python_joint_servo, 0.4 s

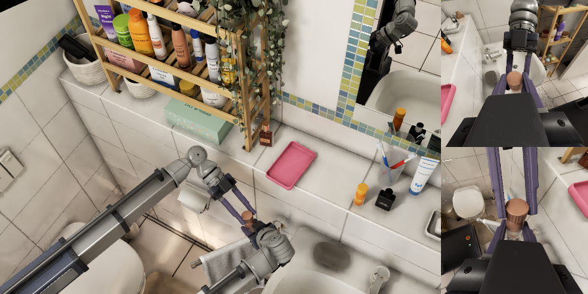R joints 22 79 95 44 -85 -87, 663 -241 -2, 34 61 -71, 89 -46 2, 33. L joints -17 132 164 61 -88 -88, 666 -231 54, -22 -85 -48, -97 24 2, 34. Torso joints 817. Camera 153 -597 1393, 43 35 -83, 52 -85 -9
right.servo_j([0.386, 0.079, 0.095, 0.771, -1.489, -1.518])
right.gripper.move(0.033)
left.servo_j([-0.289, 0.132, 0.164, 1.070, -1.539, -1.537])
left.gripper.move(0.034)
torso.move(0.817)

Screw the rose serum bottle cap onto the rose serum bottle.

right.servo_j([0.381, 0.108, 0.124, 0.764, -1.733, -1.693])
right.gripper.move(0.018)
left.servo_j([-0.296, 0.159, 0.191, 1.054, -1.761, -1.723])
left.gripper.move(0.018)
